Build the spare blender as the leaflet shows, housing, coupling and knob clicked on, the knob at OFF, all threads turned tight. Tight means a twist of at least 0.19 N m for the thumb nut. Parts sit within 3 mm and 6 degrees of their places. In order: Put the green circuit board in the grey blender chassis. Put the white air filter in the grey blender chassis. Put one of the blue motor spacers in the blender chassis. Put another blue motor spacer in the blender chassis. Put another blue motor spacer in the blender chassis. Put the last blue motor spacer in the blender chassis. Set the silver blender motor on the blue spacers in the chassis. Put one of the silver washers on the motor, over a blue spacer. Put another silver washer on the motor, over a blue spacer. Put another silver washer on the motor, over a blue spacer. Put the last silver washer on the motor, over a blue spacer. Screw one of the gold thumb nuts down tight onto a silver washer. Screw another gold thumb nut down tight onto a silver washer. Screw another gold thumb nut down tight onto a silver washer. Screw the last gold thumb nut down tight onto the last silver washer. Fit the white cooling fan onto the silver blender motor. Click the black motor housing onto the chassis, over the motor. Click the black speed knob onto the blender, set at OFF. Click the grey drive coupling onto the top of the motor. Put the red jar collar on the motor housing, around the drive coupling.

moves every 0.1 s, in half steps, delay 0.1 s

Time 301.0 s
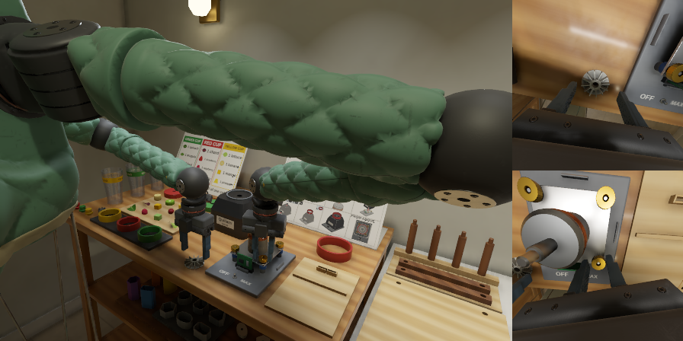C517 R508619430500600500599500483029e552514322 L459624442500600500584499446074e360551519

R496498497500468500500
R496498497500490500500
hold
hold
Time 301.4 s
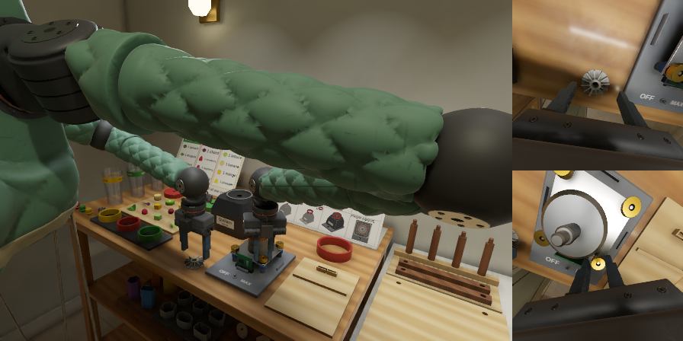C517 R508619430500600500599500513027e550519320 L459624442500600500584499446074e360551519

hold
hold
R496496497500526500492
R496496497500556500500
R496496497500584500500
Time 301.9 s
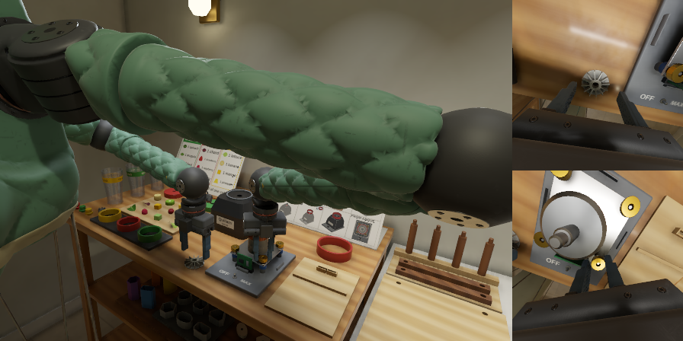C517 R508619430500600500600500506027e550520319 L459624442500600500584499446074e360552519

R496496497500602500500e493524495
R496496497500616500500
R495496498500620500495
R495496498500620500500e481550485
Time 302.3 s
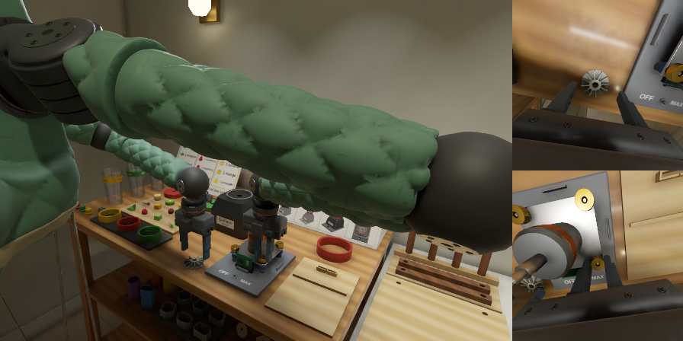C517 R508619430500600500580500440023e547526316 L459624442500600500584499446074e360551519

R495496498500618500500
R493496499500620500500
R493496499500622500500
R493496499502620499500
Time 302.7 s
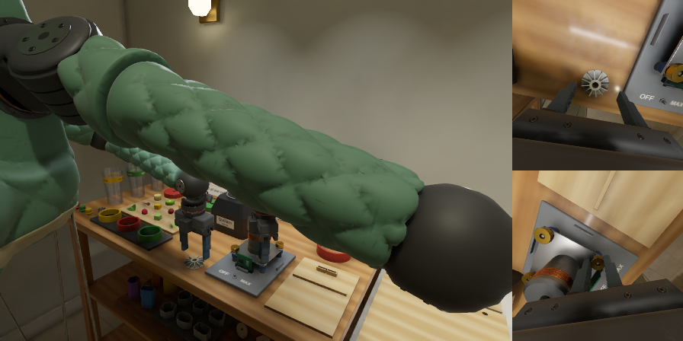C517 R508619429501600499507499400023e541539311 L459624442500600500584499446074e360552519

R494496501503620501500e437608477
R494496501503622501500
R494496501503618501500
R495496503500620500500e420616497
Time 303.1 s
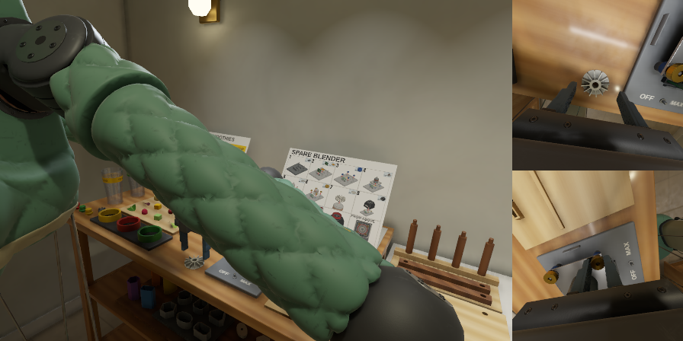C517 R508619429500600499428499431023e529559306 L459624442500600500584499446074e360552519

R495496503501620502500
R495496503503618501500e405616511
R495496503502618499500
R495496503502620499500e397612531
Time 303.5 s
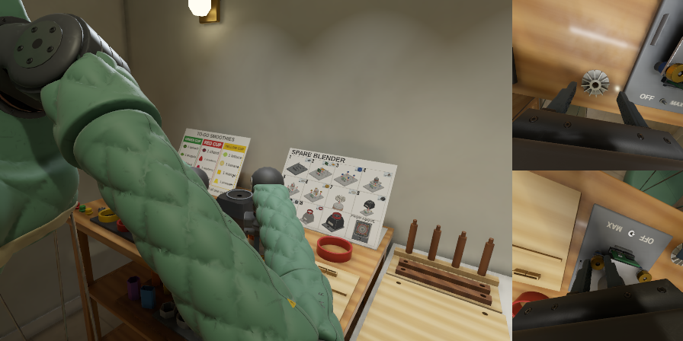C517 R508619429499600498401499511023e511582305 L459624442500600500584499446074e360551519

R496496502502620499500
R496496502502618499500e386606550
R496498502503618501500e406586549
R496498502503614501500e451546531
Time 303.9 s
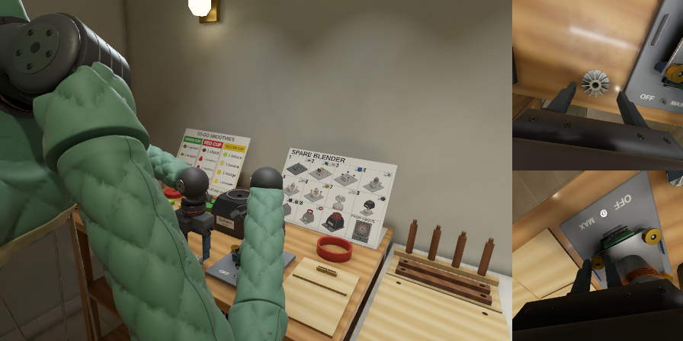C517 R508619429500600499443501582023e489604312 L459624442500600500584499446074e360551519

R496498502503614501500e485516514
R496498502502616499500e496504509
R496498502502616499500e499502507
R496496502500604500500e512496501
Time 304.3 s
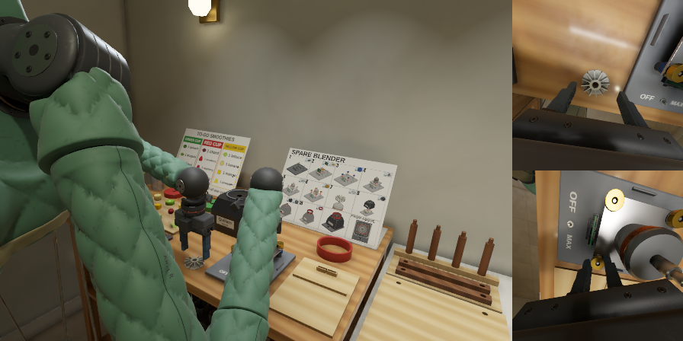C517 R508619429499600500522500598023e482610315 L459624442500600500584499446074e360552519

R496496500500582500510e528482493
R496496500500538500507e545466482
R496496500501482502500
R499496498502432499500
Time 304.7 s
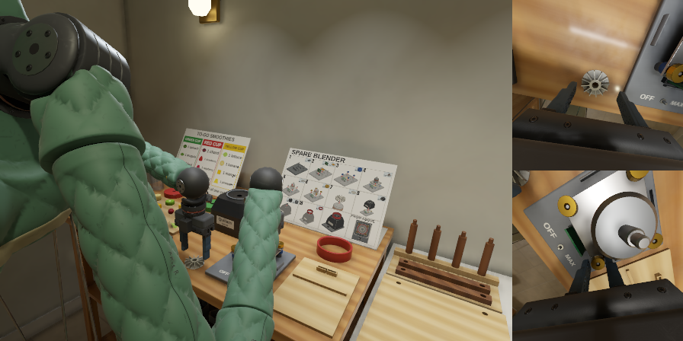C517 R508619430500600500571500571033e487606313 L459624442500600500584499446074e360551519

R498498496502400499500
R498496496501386502500
R499496498501380502500
R497498499501382502500
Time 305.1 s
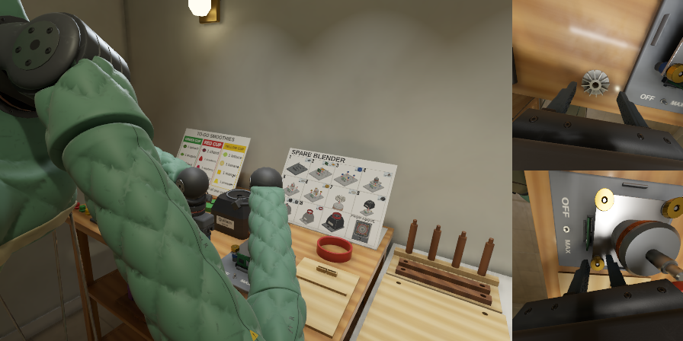C517 R508619430499600500514500599030e505588306 L459624442500600500584499446074e360551518

R497496499500380500500
R497496499500382500500
R497496499503382501500
R496496497501382502500
